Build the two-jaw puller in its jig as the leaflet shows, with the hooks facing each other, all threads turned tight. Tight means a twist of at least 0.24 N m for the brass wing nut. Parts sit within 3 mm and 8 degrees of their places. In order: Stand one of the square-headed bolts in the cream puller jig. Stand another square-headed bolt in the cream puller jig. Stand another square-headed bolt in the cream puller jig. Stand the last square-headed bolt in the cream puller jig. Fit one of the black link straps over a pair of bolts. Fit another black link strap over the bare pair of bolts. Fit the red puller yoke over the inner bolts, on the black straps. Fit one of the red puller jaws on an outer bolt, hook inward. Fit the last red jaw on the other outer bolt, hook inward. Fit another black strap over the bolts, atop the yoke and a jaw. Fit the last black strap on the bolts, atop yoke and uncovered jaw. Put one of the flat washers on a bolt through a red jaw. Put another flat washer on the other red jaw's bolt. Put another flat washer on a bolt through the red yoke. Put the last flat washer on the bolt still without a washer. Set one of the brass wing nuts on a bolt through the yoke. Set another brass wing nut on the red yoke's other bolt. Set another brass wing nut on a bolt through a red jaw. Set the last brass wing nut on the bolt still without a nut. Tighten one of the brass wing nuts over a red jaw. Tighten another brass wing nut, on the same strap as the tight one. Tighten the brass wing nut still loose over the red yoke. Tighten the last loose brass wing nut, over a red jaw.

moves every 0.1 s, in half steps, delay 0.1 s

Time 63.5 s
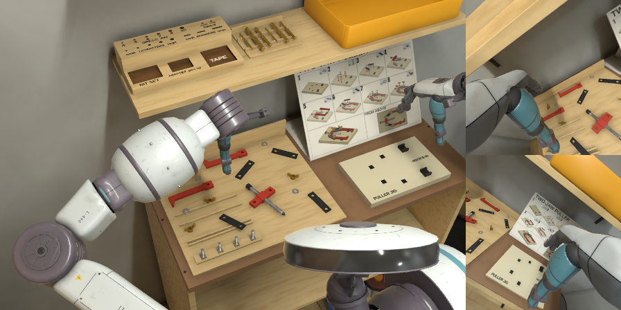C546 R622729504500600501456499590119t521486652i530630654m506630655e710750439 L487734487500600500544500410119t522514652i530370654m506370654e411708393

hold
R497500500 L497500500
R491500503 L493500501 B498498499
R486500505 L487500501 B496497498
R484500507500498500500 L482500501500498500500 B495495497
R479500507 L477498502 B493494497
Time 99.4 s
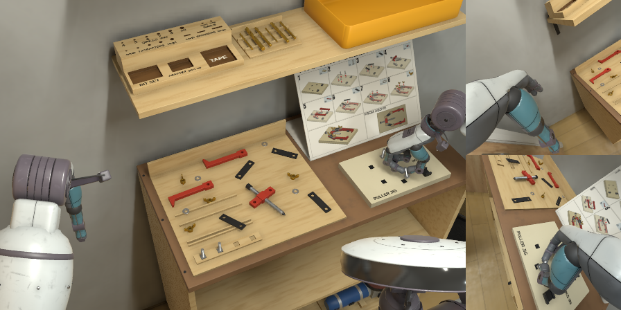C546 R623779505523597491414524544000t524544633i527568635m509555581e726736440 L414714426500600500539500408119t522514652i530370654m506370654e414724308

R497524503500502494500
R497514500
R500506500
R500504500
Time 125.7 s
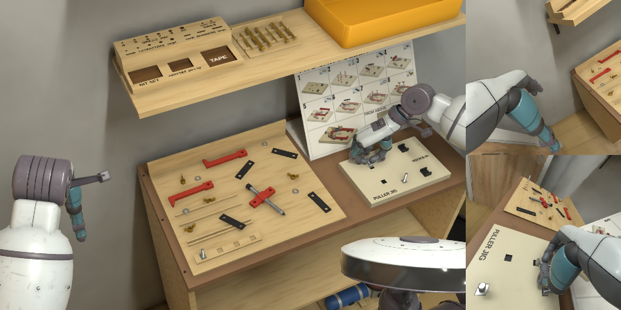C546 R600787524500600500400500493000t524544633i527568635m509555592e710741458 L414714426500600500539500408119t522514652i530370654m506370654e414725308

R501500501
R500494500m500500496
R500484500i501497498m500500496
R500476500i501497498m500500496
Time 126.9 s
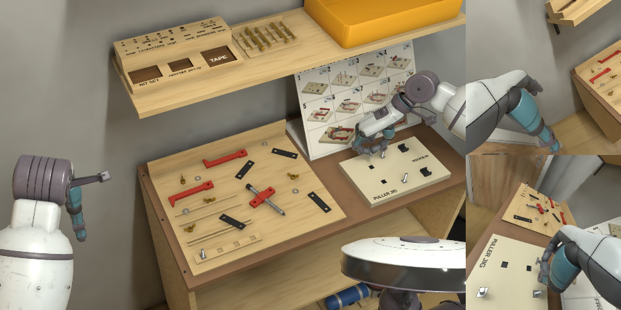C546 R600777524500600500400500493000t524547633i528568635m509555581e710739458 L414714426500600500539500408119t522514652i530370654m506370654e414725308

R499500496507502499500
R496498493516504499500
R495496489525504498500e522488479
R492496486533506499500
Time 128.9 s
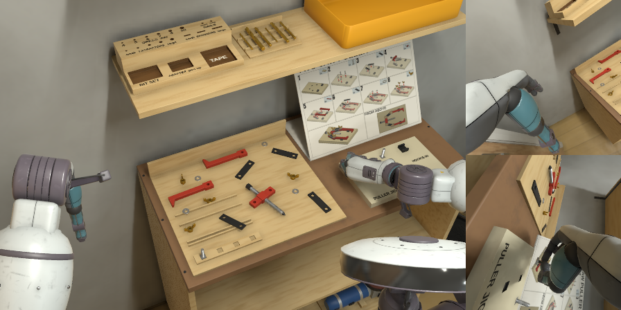C546 R591777516515542589401499517000t524547633i528568635m509555581e721744446 L414714426500600500539500408119t522514652i530370654m506370654e414725309

R500520500
hold
hold
hold
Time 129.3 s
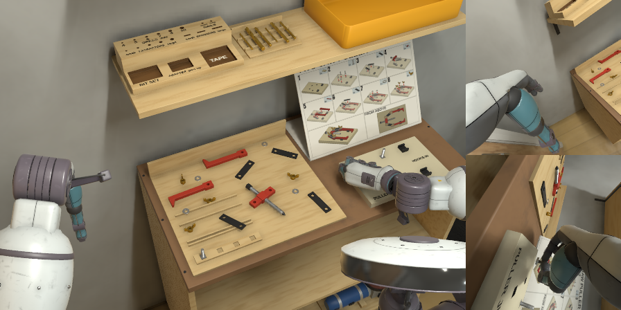C546 R591779516515541590401499517000t524547633i528568635m509555581e721745446 L414714426500600500539500408119t522514652i530370654m506370654e414725309

R501504499
R501510499
R500512500
R499512501
R500512500
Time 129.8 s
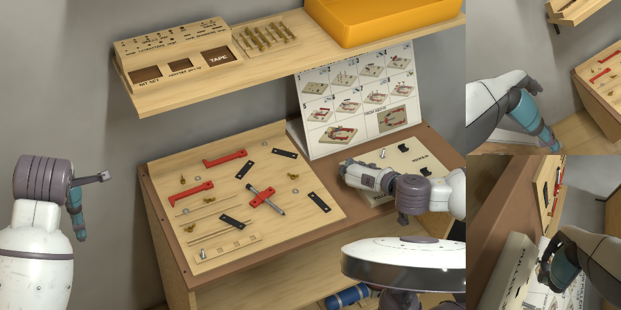C546 R591781516515541590401499517000t524547633i528568635m509555581e721746446 L414714426500600500539500408119t522514652i530370654m506370654e414725309

R501512499
hold
hold
hold
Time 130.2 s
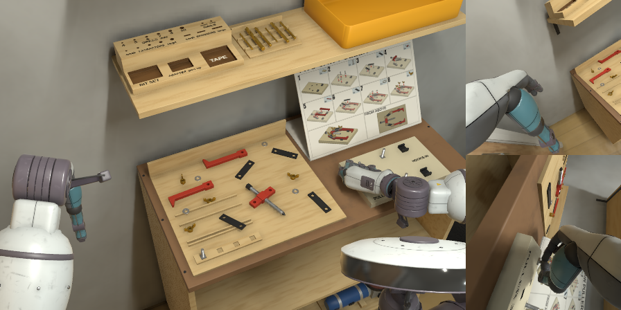C546 R591782515515541590401499517000t524547633i528568635m509555581e721746446 L414714426500600500539500408119t522514652i530370654m506370654e414725309

Rt501501499i500498499
Rt501500500i500500501
Rt500499500i500501500
hold
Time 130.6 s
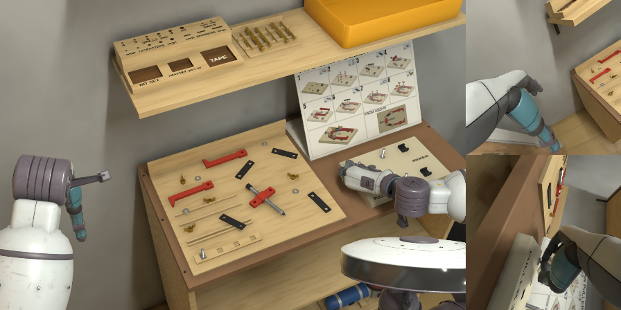C546 R591783515515541590401499517000t524547633i528568636m509555581e721746446 L414714426500600500539500408119t522514652i530370654m506370654e414725309

Rt500498500i500502499
Rt500498500i500503500m500500501
Rt500494500i499506500m500499503
Rt500491500i499509500m500499507
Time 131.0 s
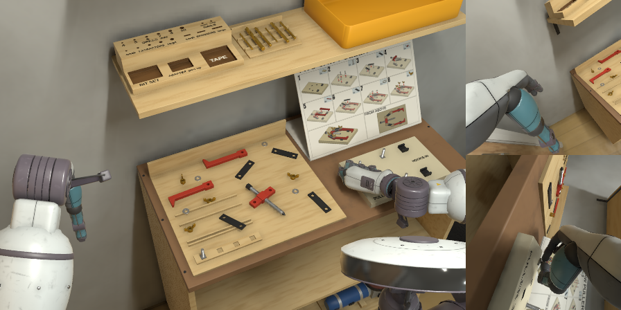C546 R591783516515541590401499517000t524545633i528571635m509555582e721746446 L414714426500600500539500408119t522514652i530370654m506370654e414725309

Ri498509500m500500507
Rm500500507
Rm500500505
hold
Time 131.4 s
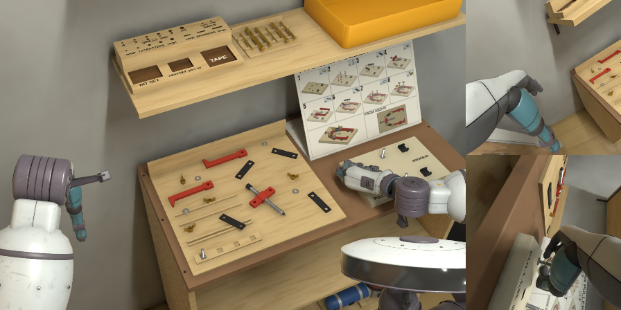C546 R591783516515541590401499517011t524537633i526581635m509554590e721746446 L414714426500600500539500408119t522514652i530370654m506370654e414725309

R499496496
R496486484m500500501
R496480479497502500500
R497478480493502501500
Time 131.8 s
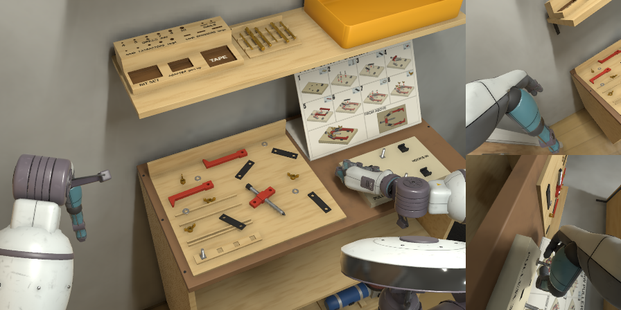C546 R591780513515542590402499517011t524536633i526581635m509554593e721746446 L414714426500600500539500408119t522514652i530370654m506370654e414725309

R496480487484502504500
R499482496474504505500
R501484501469506508500
R501482504466506511500
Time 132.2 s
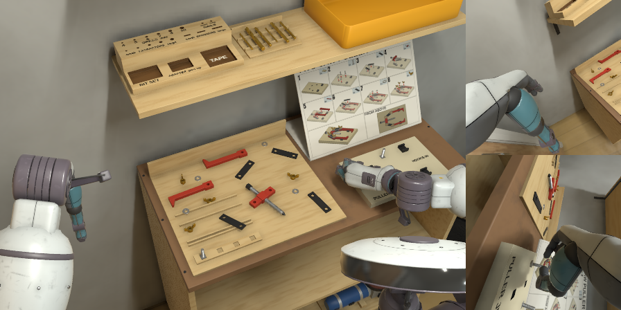C546 R590777511516554583402498520011t524536633i526581635m509554593e720743447 L414714426500600500539500408119t522514652i530370654m506370654e414725309

R500484506464506509500
R500486508464506509500
R500488508464504509500e497480506
R501486510464504509500
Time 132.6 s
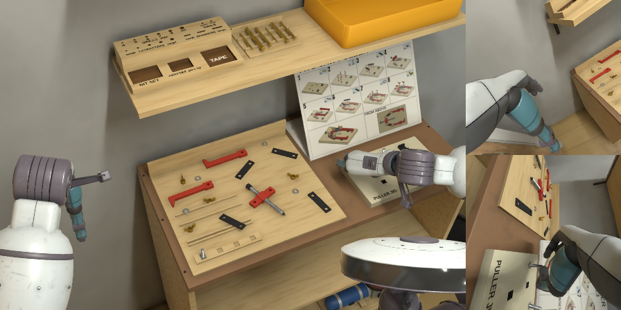C546 R590775511514576563403497524011t524536633i526581635m509554593e719739448 L414714426500600500539500408119t522514652i530370654m506370654e414725309

R503486509464506509500
R503488509464506509500
R501488510464506509500
R501490510464506509500
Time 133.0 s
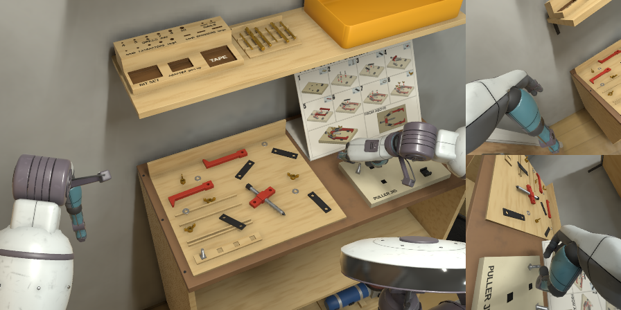C546 R591773512511589544404497528011t524536633i526581635m509554593e718737450 L414714426500600500539500408119t522514652i530370654m506370654e414725309

R501492510466506511500
R503490509466506511500
R503490509466504511500
R501490510467504509500
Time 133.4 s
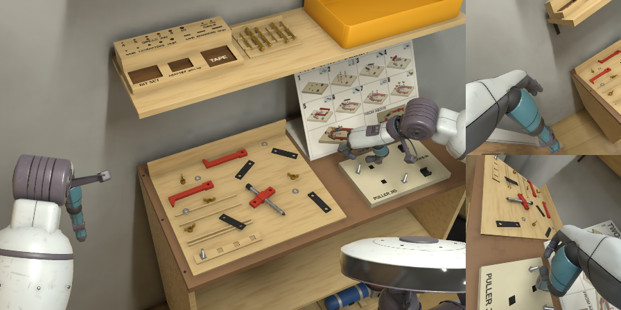C546 R591771513505598519406498533011t524536633i526581635m509554593e716737452 L414714426500600500539500408119t522514652i530370654m506370654e414725309

R503494509473504507500
R503496506482504504500
R500498503489502503500
hold
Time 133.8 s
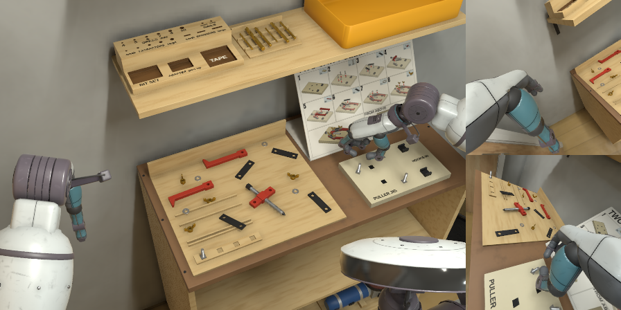C546 R591770514500600500406500535011t524536633i526581635m509554593e714737454 L414714426500600500539500408119t522514652i530370654m506370654e414725309

R500500500
hold
hold
R499500501500494500500i500499500
R499502504500486503500t501503499i501497499m500500498e499494501
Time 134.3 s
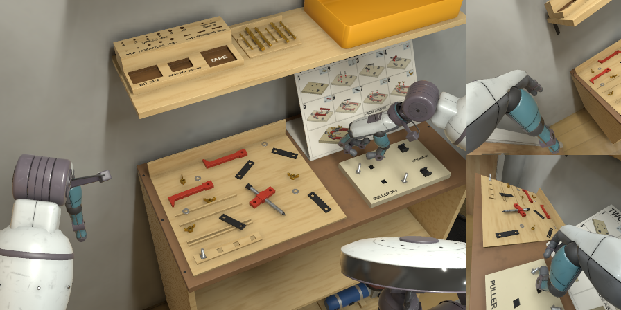C546 R591770514500600500406500534011t524536633i526581635m509554593e714737455 L414714426500600500539500408119t522514652i530370654m506370654e414725309

R498502507500478506500t501500500i500499500m499500500
R500502508500472506500t500502499i500498499m500500498
R498504507500468506500t500499501i500501501m500500501
R498504510500468506500
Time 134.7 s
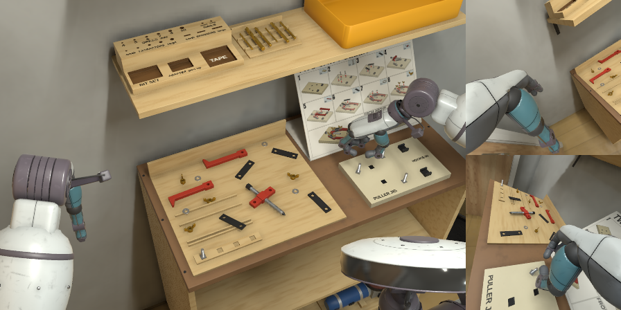C546 R590770515497600500402497517009t524538632i526579635m508554591e712738456 L414714426500600500539500408119t522514652i530370654m506370654e414725309

R498502510500468506500
R498504510500468506500
R498504507500468506500
R498502507500472506500
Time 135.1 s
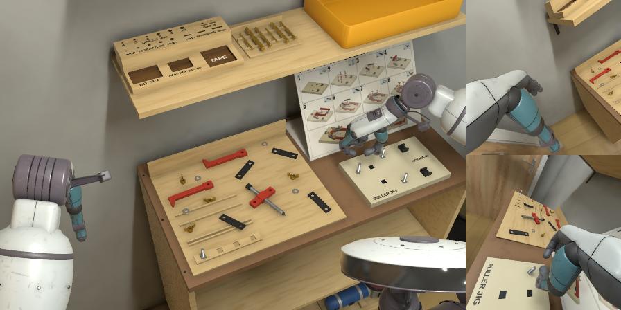C546 R590771517492600499401492493010t524537633i526580636m509554593e709740459 L414714426500600500539500408119t522514652i530370654m506370654e414725309

R498502507499480504500
R499502504499486501500
hold
R500500500
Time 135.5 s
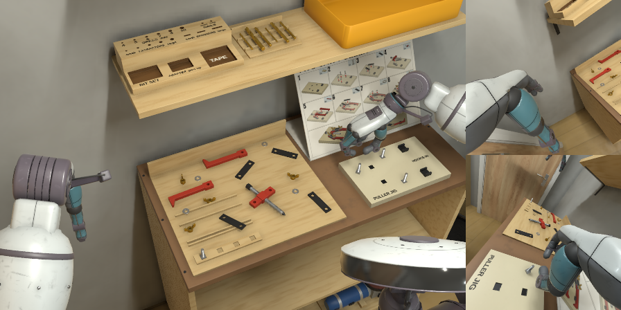C546 R589771518490599498403490479010t524537633i526580636m509554593e706742461 L414714426500600500539500408119t522514652i530370654m506370654e414725309

hold
hold
R500510494500492500500
R502522487500484500500
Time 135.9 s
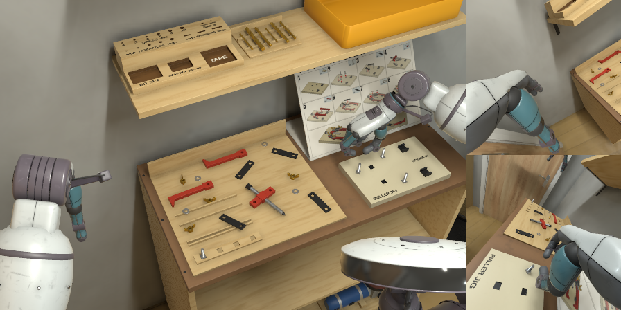C546 R590772517490599498403490477010t524537633i526580636m509554593e706742462 L414714426500600500539500408119t522514652i530370654m506370654e414725309

R503530486500482500500e499502501
R504532485500482500500
R503530489500486500500
R500530494
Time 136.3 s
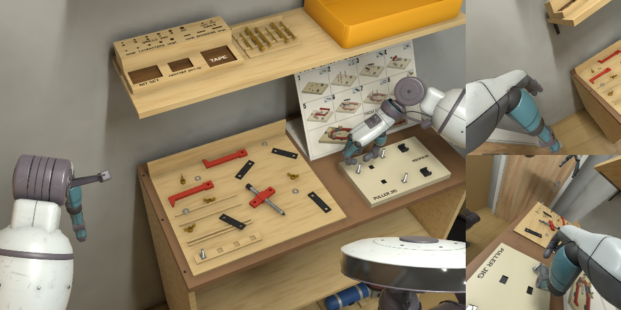C546 R590779514490599497407490465010t524537633i526580636m509554593e705744462 L414714426500600500539500408119t522514652i530370654m506370654e414725309

R500524500
R500518500
hold
hold
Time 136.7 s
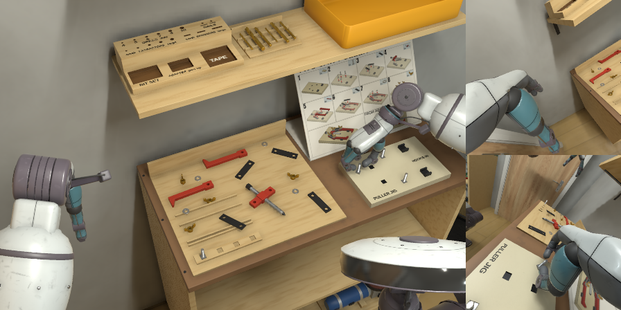C546 R590783514490599496407490464010t524537633i526580636m509554593e705745462 L414714426500600500539500408119t522514652i530370654m506370654e414725309

R500500500
hold
Rt500502500i500498500
Rt500505500i500495500
Ri500495500
Ri501495500
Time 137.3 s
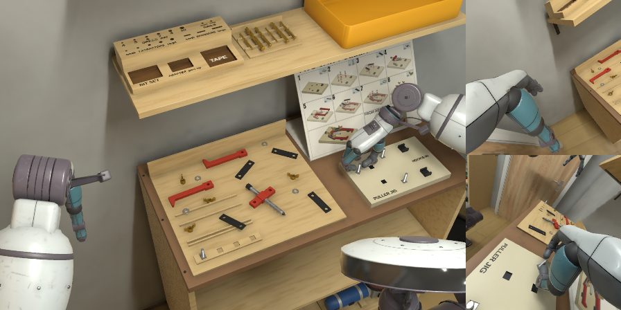C546 R590783514490599496407490464004t524540633i526576636m509554593e705745462 L414714426500600500539500408119t522514652i530370654m506370654e414725309

Rt500502500i501495500
Rt500502500i501495500
Rt499503500i500495500
Rt499504500i500495500
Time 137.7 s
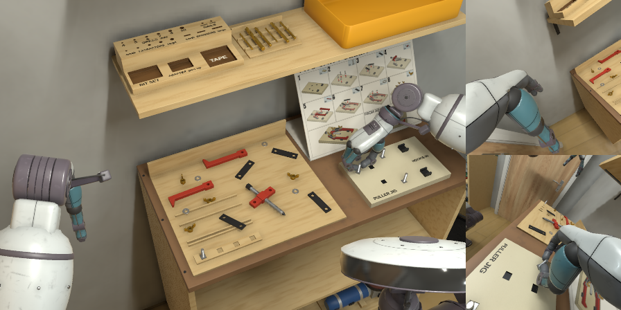C546 R590783514490599496407490464000t524543633i527571636m509554593e705745462 L414714426500600500539500408119t522514652i530370654m506370654e414725309

Rt500504500i500495500
Rt501500499i501499499
Rt501502498i501497497m500500497
Rm500499496
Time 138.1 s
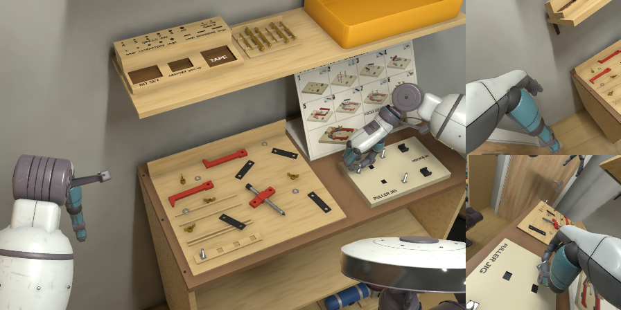C546 R590782514490599497407490464000t524544634i528568636m509554592e705745462 L414714426500600500539500408119t522514652i530370654m506370654e414725309

Rt500504498i500496498
R500492500i500497499m500500496
R500482500m500500496
R500472500t501503499m500500496
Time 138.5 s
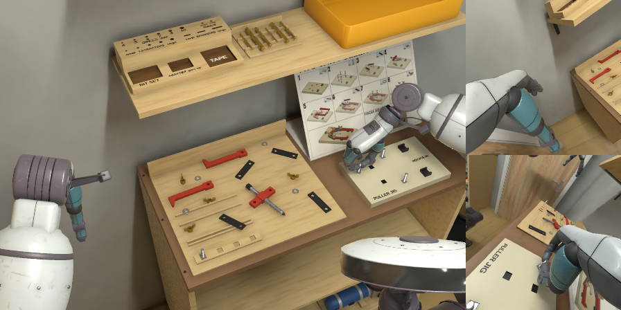C546 R590781514490599496407490464000t524544633i527568635m509554587e705745462 L414714426500600500539500408119t522514652i530370654m506370654e414725309

R500468500m500500496
R500478500
hold
R500500500m500501498
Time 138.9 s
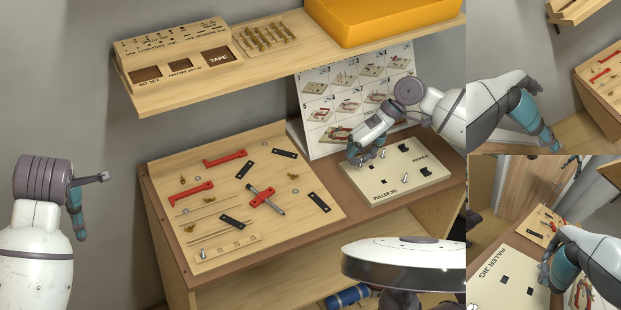C546 R590776514490599496407490464000t524544633i527568635m509554582e705744462 L414714426500600500539500408119t522514652i530370654m506370654e414725309

hold
R500496500
R501480501500504497500
R504466501500510494500
R507470504500520492500
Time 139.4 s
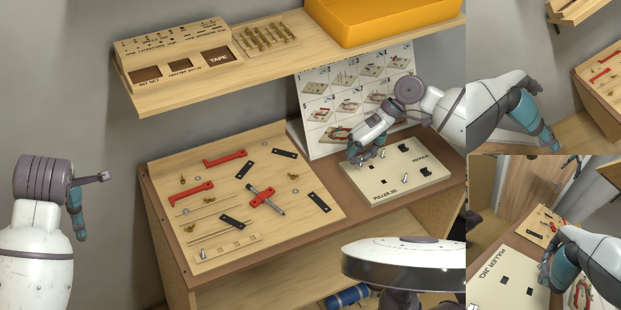C546 R591773514492600497406492468000t524544633i527568635m509555581e705742462 L414714426500600500539500408119t522514652i530370654m506370654e414725309

R513486507500530489500e514478489
R514494509500534486500
R515498507502534484500
R515500507502534484500
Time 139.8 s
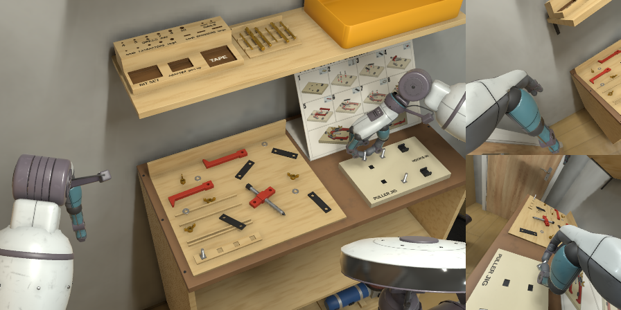C546 R594771516502600498400502491000t524544633i527568635m509555581e708738460 L414714426500600500539500408119t522514652i530370654m506370654e414725309

R515500510502534487500
R514500509502534487500
R514500509502534484500
R514500509502534484500
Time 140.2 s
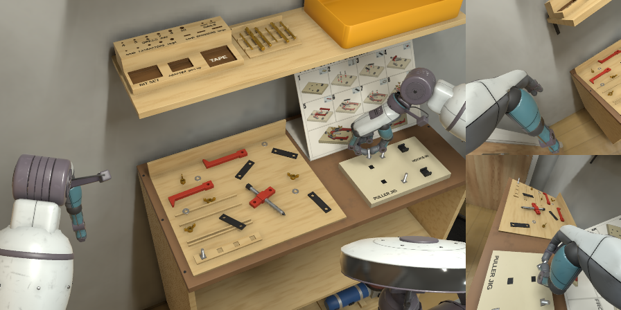C546 R598771518512599496402512517000t524544633i527568635m509555581e709737459 L414714426500600500539500408119t522514652i530370654m506370654e414725309

R514502509502534484500
R514508509502534484500e500486500
R511514509502532487500
R508528506502522490500
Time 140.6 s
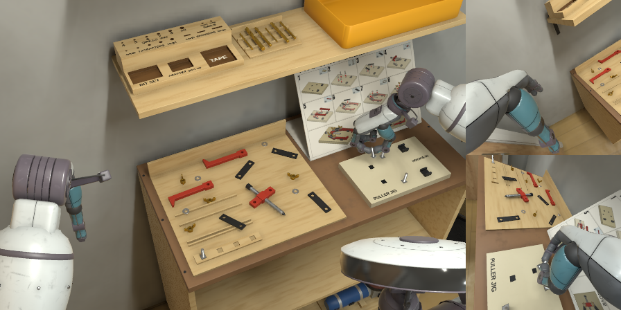C546 R601772520520598493410521538000t524544633i527568635m509555581e709734459 L414714426500600500539500408119t522514652i530370654m506370654e414725309

R506542503
R503532500501502499500
hold
hold
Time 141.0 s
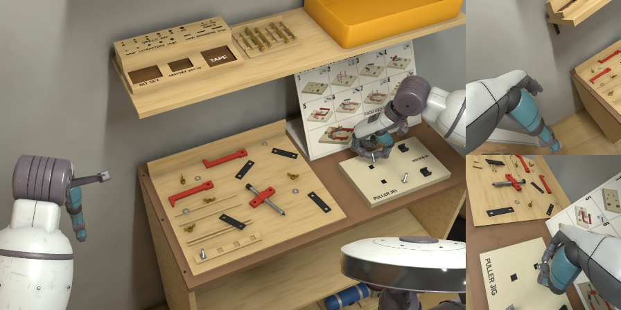C546 R602778520522597492414524545000t524544633i527568635m509555581e709736459 L414714426500600500539500408119t522514652i530370654m506370654e414725309

hold
R497512500497500494500
R496524501496502490500
R496522501
